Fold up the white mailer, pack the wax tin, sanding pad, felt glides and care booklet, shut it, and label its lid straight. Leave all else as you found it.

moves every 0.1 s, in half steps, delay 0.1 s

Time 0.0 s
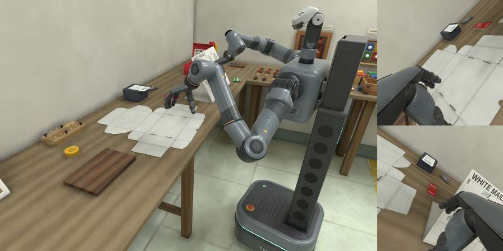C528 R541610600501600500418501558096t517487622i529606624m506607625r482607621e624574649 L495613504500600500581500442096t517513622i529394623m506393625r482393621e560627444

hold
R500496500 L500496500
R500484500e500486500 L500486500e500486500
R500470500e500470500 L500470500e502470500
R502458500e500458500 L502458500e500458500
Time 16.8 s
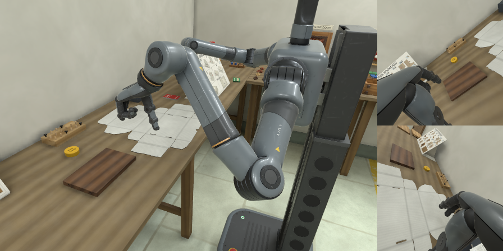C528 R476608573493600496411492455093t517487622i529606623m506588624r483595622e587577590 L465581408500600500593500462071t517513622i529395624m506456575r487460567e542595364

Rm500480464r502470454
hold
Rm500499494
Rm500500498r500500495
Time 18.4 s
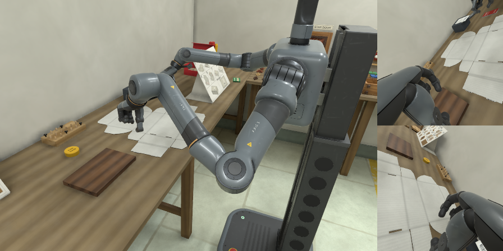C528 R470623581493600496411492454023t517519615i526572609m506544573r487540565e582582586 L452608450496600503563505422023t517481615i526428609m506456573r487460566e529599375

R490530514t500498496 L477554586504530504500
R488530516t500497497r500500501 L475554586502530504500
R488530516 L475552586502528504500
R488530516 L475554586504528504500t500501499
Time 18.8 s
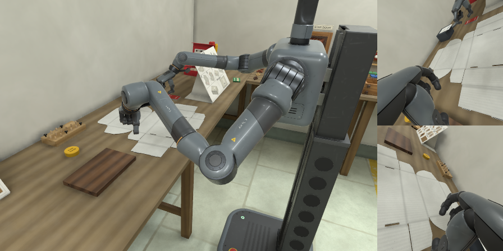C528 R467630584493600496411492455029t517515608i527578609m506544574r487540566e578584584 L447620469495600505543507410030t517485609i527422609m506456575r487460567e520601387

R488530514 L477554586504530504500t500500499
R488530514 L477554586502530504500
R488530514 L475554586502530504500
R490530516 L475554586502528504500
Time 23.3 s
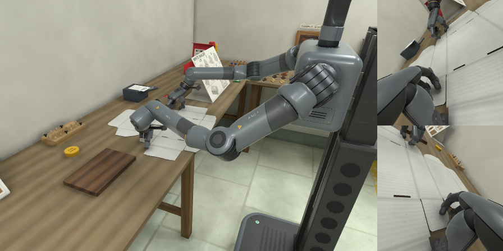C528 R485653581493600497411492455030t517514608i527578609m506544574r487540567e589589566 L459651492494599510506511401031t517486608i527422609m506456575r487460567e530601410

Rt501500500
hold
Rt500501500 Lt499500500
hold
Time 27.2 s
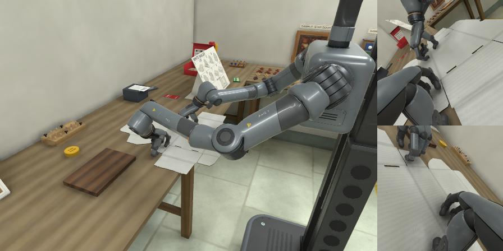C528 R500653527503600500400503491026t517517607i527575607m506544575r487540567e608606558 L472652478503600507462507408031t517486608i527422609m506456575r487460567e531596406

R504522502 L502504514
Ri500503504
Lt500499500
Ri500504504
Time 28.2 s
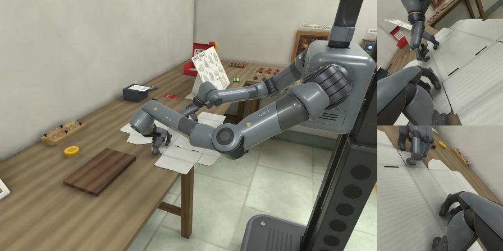C528 R500653527501600500400501491026t517517607i527574608m506544575r487540567e609607558 L473652480502600506462507408031t517486608i527422609m506456575r487460567e531596408

Rt501499501 Lt501498499
Ri501508505 L502506508t501497499
hold
Ri501509505 L502502508
Ri501510505 L502488510t501497498
L502470514t501496498
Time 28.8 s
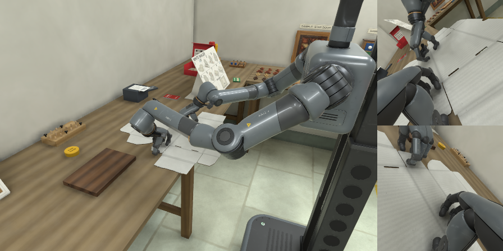C528 R500653527501600499400501491026t517517607i526574608m506544575r487540567e609607558 L473651480502600506462507408032t517487609i527422609m506456575r487460567e531596408

R504528500t501499501i501511505 L504456518512500494500
Rt501499502 L506452524524500488500
Ri501512506 L510458528532502484500
L510466530534502484500t500496498
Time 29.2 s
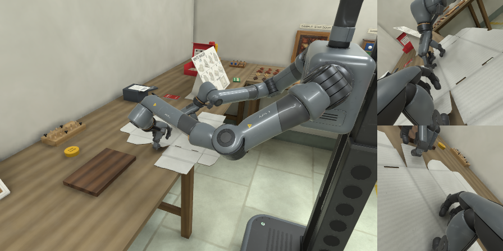C528 R500653527501600500400501491026t517517607i526574608m506544575r487540567e609607558 L474644481504599512462513408031t518486608i527422609m506456575r487460567e531596406

R502530500i501512505 L510474532532500484500
Ri501513505 L510482534528500484500
L514496538t500500499
L515510544500500498500t500502500
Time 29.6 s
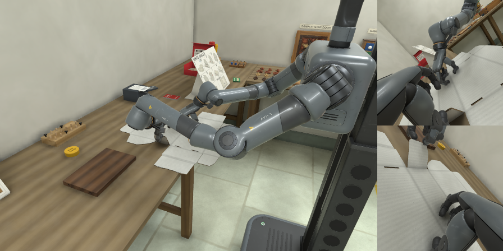C528 R500653527501600499400500491025t517517608i527575609m506544575r487540567e609607558 L477634488515592537465540415026t518481606i527422609m506456575r487460567e532597407

Ri501514505 L515518546488500506500t500503501
Rt500497501 L514522544480500510500t500503501
L514526542476500510500t500503501
R502530500 L514526542478500510500t500503500
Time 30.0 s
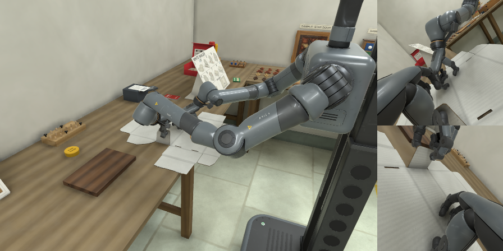C528 R500653527500600499400500491025t517518608i527575609m506544575r487540567e609607558 L481637497513595530463532413029t518484607i527422609m506456575r487460567e533598411

Ri501515504 L512532542480500510500
L510534536482500508500
Rt500497501i501516504 L504524520488500504500
R502530500 L498510506496500502500t499501500
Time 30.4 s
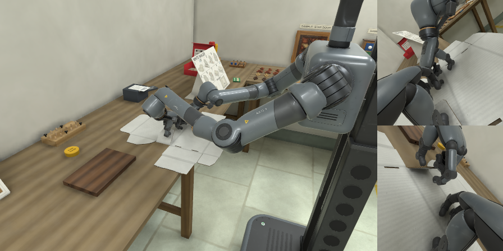C528 R500653527500600499400500491026t517517608i527575609m506544575r487540567e609607558 L484643505506599514462516409031t518486608i527422609m506456575r487460567e532597417

L496504502
Lt499500500
R502530502t500497501
hold
L494506502
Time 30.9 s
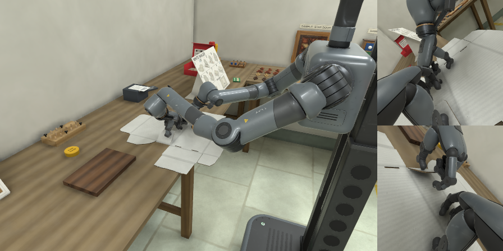C528 R500653527500600499400500491027t517517608i527576609m506544575r487540567e609607558 L484644505505599513462513409031t517486608i527422609m506456575r487460567e532597418

L492510504t500499499
L492510504
hold
hold
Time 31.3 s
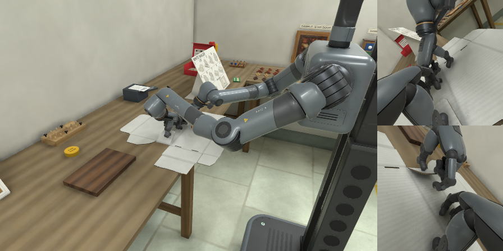C528 R500653527500600499400500491027t517517608i527576609m506544575r487540567e609607558 L484644506505599513462513409030t517485608i527422609m506456575r487460567e532597418

Ri501515505 L486486480506500496500
L477468460514500492500
R502530502502502496500t500496501 L471470446514500492500t500501500
L473480442510500494500e495494458
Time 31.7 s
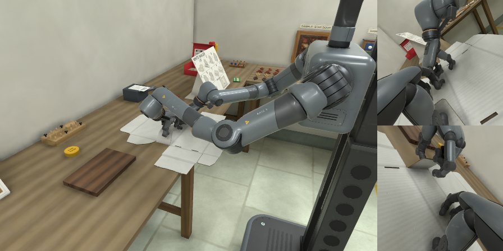C528 R500653527500600499400500491027t517517608i527577609m506544575r487540567e609607558 L481639500508598519462521410030t517485608i527422609m506456575r487460567e532597415

R502530502500500498500 L495488442506500496500
R502532502500500500500t500498500i500507503 L523490444504500498500
R502532502t501504499i500495499m500500499r500500498 L551496441504500496500
Rt501512498i499486495m500500497r500500497 L569500439508500494500
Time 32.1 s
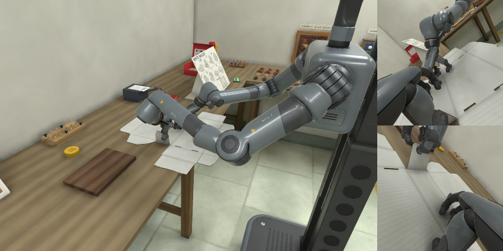C528 R500652527497600498400497491029t517516608i527579610m506544575r487540567e611607558 L484636487509597524463526411030t517485608i527422609m506456575r487460567e534599403

Rt501518496i498480492 L573510435510500494500
Ri499486495m500500497r500500497 L571516429510500492500
Rt501496501i501509503m500500502r500500502 L567518427512502492500
Rt500489503m500500503r500500503 L565520427514502492500
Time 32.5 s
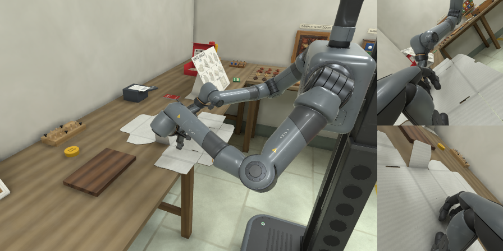C528 R501653527499600499400499491009t517527604i525561603m506544572r487540563e610607558 L501637472512594531464533413030t517485608i527422609m506456575r487460567e548607383

Rt500486504 L561528433514500492500
Rt500487503i500507502 L555536441512500492500
Rt500488503 L541550461512500492500
Rt501488502i500504502 L526562482510500492500
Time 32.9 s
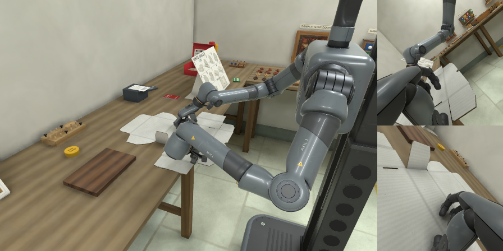C528 R499653527499600499400499491022t517521607i527575608m506544575r487540567e609607558 L513642459516590540465543417030t517485608i527422609m506456575r487460567e565610370

R510530504t501488501i500503501 L518558504508502494500
Rt501488501 L514542520
Rt501488501 L516522534502500498500
Rt501488501 L515500538500500500500
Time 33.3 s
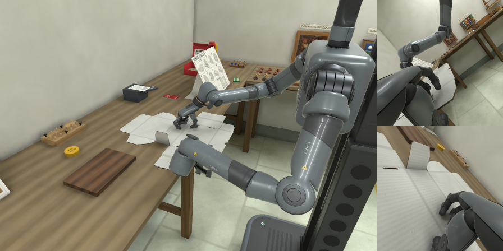C528 R499653527499600499400499491026t517518608i527578609m506544575r487540567e609607558 L519653460519587546466550420030t517485608i527422609m506456575r487460567e570614371

R508532502t501488500 L510472528496500502500
Ri500498500 L504450518490500504500
L506442522488500504500
Rt501491499 L510446534488500504500
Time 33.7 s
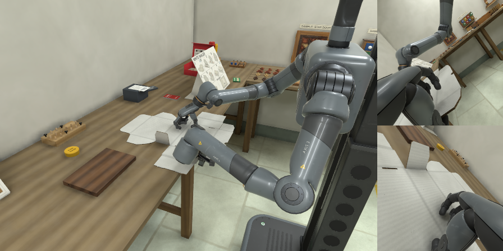C528 R499652527499600499400499491030t517515609i527578609m506544575r487540567e609607558 L521648465518589543465546418031t517486608i527422609m506456575r487460567e569613372

Rt501492499 L515460546488500506500
L519474554484500508500
Rt501493499 L523492558478500510500
Rt501494498 L523510560476500510500t500499500
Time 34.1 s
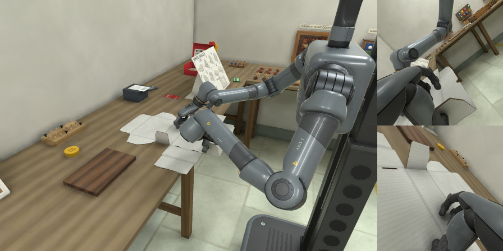C528 R499652527499600499400499491030t517514609i527577609m506544575r487540567e609607558 L525639475513594531463533413031t517486608i527422609m506456575r487460567e564612373

L523528556474500512500
Rt501495498 L519538548476500512500
L510526528486500506500
Rt501496499i500499500 L502510510
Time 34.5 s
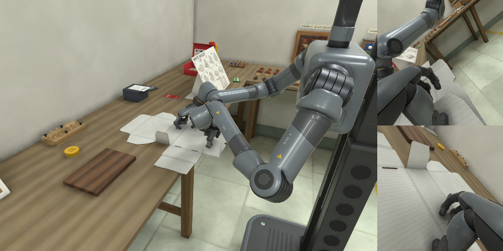C528 R499653527499600499400499491030t517514608i527577609m506544575r487540567e609607558 L529644484506599514462515409030t517485608i527422609m506456575r487460567e557612381

hold
Rt501496499
Lt500501500
Rt501497499i500499500
L498502502
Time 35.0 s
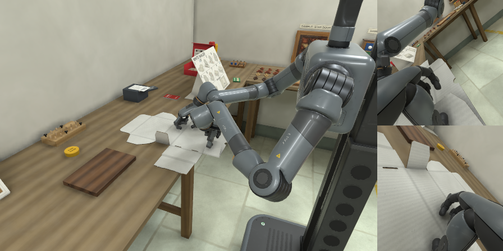C528 R499653527499600499400499491029t517515608i527576609m506544575r487540567e609607558 L530645485505599513462514409030t517485608i527422609m506456575r487460567e556612382

L498500502
hold
Rt501497499
R506530500
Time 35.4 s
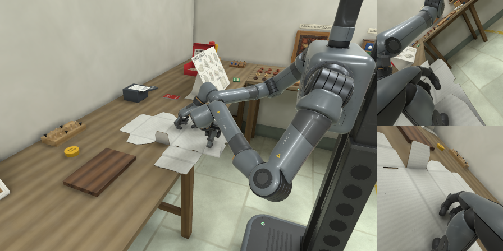C528 R500653527499600499400499491028t517516607i527576609m506544575r487540567e610607558 L530644485505599513462514409031t517486608i527422609m506456575r487460567e556612382

hold
L492494490504500498500
L482476470510500496500
L475466452516500492500
L469468440520500490500
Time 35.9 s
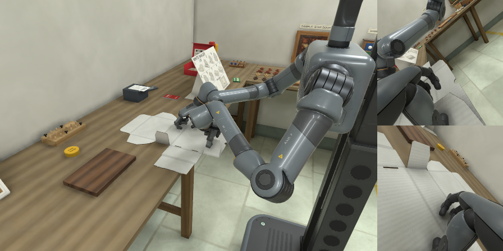C528 R500653527499600499400499491027t517516607i527576609m506544575r487540567e610607558 L529642483506598516462517409031t517486608i527422609m506456575r487460567e557612379

L467472432524500488500
L463476426524500488500
Rt502497500i500499501 L459484421520496490500
L459492423514492492500
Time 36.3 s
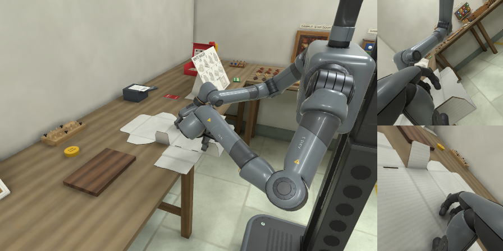C528 R500653527499600499400499491027t517516607i527576609m506544575r487540567e610607558 L523634468513593533464536414031t517486608i527422609m506456575r487460567e564609369

L463502434508486494500
L467510450504476496500
Ri500500501 L470516460502468498500
L472518464500466500500
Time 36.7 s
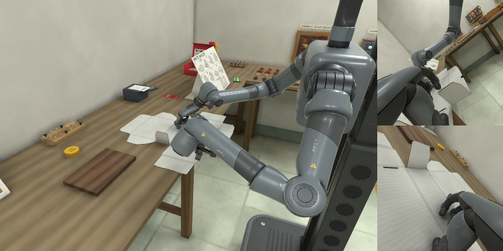C528 R500653527499600499400499491027t517516607i527576609m506544575r487540567e610607558 L515634454512590542475544414031t517486608i527422609m506456575r487460567e571608363

L472520466500466500500
L472520468502466498500
L474526472506468500500
L478540478510470502500
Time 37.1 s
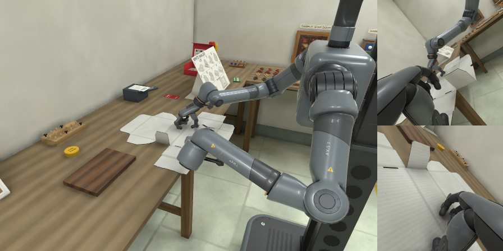C528 R500653527499600499400499491027t517516607i527576609m506544575r487540567e610607558 L510637446501589545498545411031t517486608i527422609m506456575r487460567e582608359

L482558488516474502500
L486572498522478502500
L492560504520484502500
L496530504510492500500
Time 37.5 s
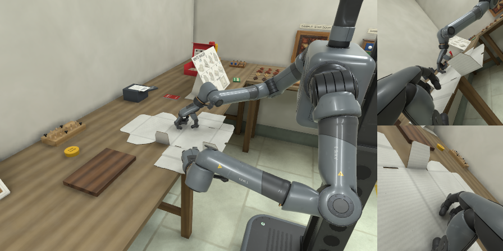C528 R500653527499600499400499491027t517516607i527576609m506544575r487540567e610607558 L506646443491584553513554417031t517486608i527422609m506456575r487460567e592613364

L496508502502498500500
hold
hold
hold
R504530500500500496500 L482502512
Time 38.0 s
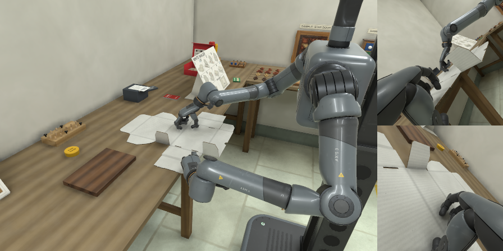C528 R500653527499600499400499491027t517516607i527576609m506544575r487540567e610607558 L505652443487580559517560422031t517486608i527422609m506456575r487460567e594615366

Ri500501502 L468502522
R506530500500500496500 L464502526
R506530500500500494500i500501502 L468500526
L478480520498500500500
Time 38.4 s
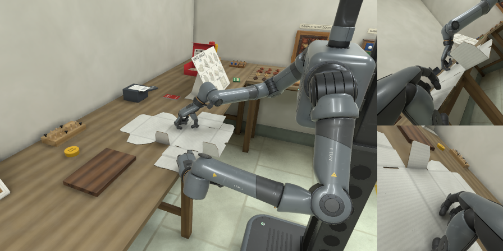C528 R500653527499600499400499491027t517516607i527576609m506544575r487540567e609607558 L501652446488580559517560422031t517486608i527422609m506456575r487460567e589617368

Rt502498500 L490460512496502500500
L494450512494504498500
Ri500502502 L494448518494508498500
L494450524494510500500
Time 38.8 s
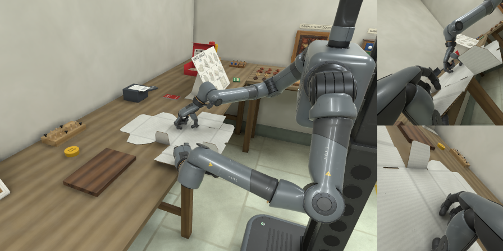C528 R500653527500600499400500491027t517516607i527576608m506544575r487540567e609607558 L498644450489582557516558420031t517486608i527422609m506456575r487460567e584615367

L496452528494512498500t500499500
Ri500502503 L498452534494512498500
L502452538494512500500
L503454544494512500500
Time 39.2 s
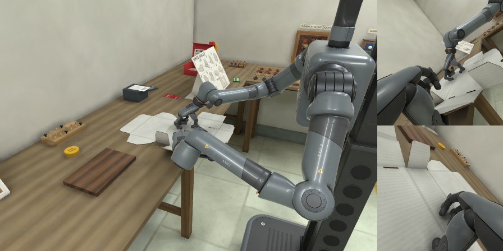C528 R500653527500600499400500491027t517516607i527576608m506544575r487540567e609607558 L498633455494584553510554416031t517486608i527422609m506456575r487460567e576612366

L507460548494514498500
L511464550494514498500
Ri500503503 L517468554494512500500
L519472560494510500500
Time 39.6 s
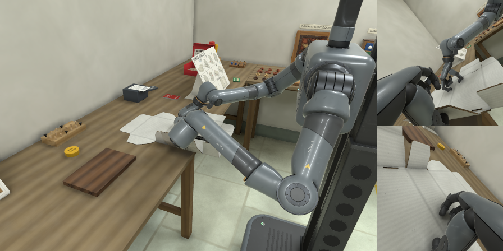C528 R500653527500600499400500491027t517516607i527576608m506544575r487540567e609607558 L500624465500587550501550413030t517485608i527422609m506456575r487460567e567610368

L521478564494508500500
L523486566t500500499
L525492566498502500500
L527500568
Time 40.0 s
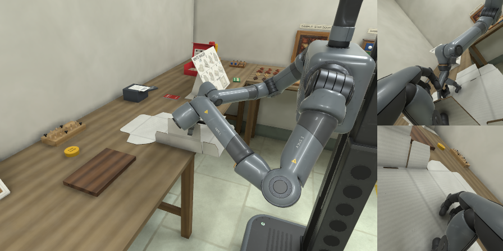C528 R500653527500600499400500491027t517516607i527576608m506544575r487540567e609607558 L506619478502589546496546411030t517485608i527422609m506456575r487460567e560610373

L525506566
Ri500504503 L515506542m500501499
hold
Ri500504504 L498502502
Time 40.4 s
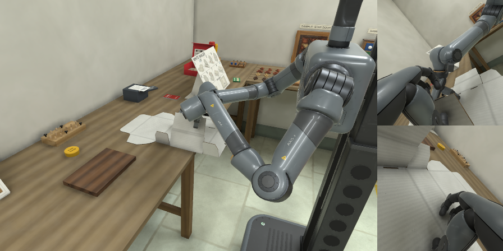C528 R500653527500600499400500490027t517516607i527576608m506544575r487540567e609607558 L511619491502589545496545411030t517485608i527422609m506456575r487460567e557611379

hold
R496502502500500500500
hold
R498506502t499501500 Lt500501500
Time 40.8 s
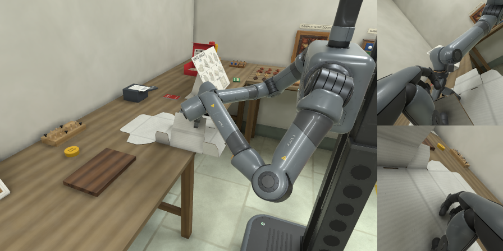C528 R500652527500600498400500490028t519515608i527576610m506544575r487540567e609607558 L511619491502589545496545411030t517485608i527422609m506456575r487460567e557612379

Ri500504501
hold
R500508500t499501500
Ri500503501
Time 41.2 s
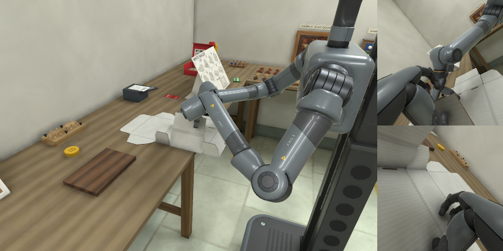C528 R499652527499600498400499491028t518516608i527577610m506544575r487540567e609607558 L511619491502589545496545411030t517485608i527422609m506456575r487460567e557612379

R500500500500500500500i500503500
hold
R498502502
Ri500498499
hold
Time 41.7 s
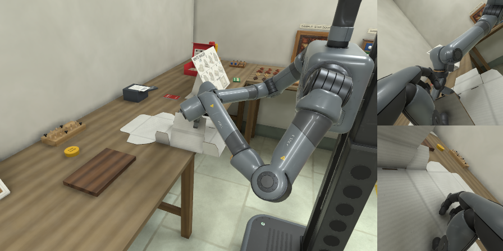C528 R499652527499600498400499491028t517516608i527579610m506544575r487540567e610607558 L511619491503589545496545411030t517485608i527422609m506456575r487460567e557612379

Ri500497499
Rt500498500i500500499 L492500484t500499500i500502500
L477496450t500496499i499504499m500500499r500500499
L465496422498500500500m500500497r500500498
